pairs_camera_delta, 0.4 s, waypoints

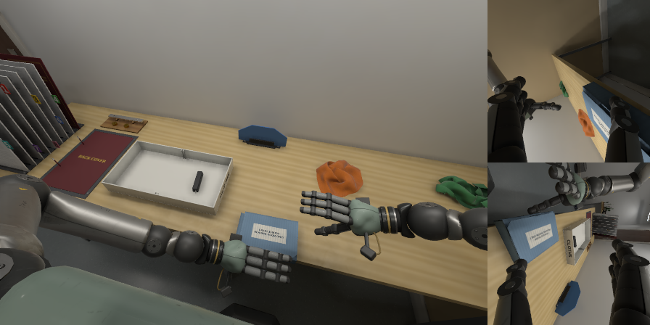R 186 146 546, -87 10 49, -42 -68 -60, 126, tips 0 -77 144, 23 74 147, 0 74 147, -23 74 147. L 80 275 567, 95 27 17, -24 28 93, 126, tips 0 76 145, 23 -74 147, 0 -74 146, -23 -74 147. Base. Camera 698, 0 -66 -76

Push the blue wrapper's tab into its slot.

R: position x=+19 y=-5 z=-15 rotation rx=-0.8 ry=+1.6 rz=-0.9 grip=-1 thumb thumb_x=+0 thumb_y=+2 thumb_z=+0 index index_x=+0 index_y=+0 index_z=+0 middle middle_x=+0 middle_y=+0 middle_z=+1 | L: position x=+7 y=-20 z=+18 rotation rx=+0.0 ry=-0.1 rz=+0.0 thumb thumb_x=+0 thumb_y=+0 thumb_z=+0 index index_x=+0 index_y=+1 index_z=+0 middle middle_x=+0 middle_y=+0 middle_z=+0 ring ring_x=+0 ring_y=+0 ring_z=+0 | base forward=+0 left=+0 turn_left=+0.0
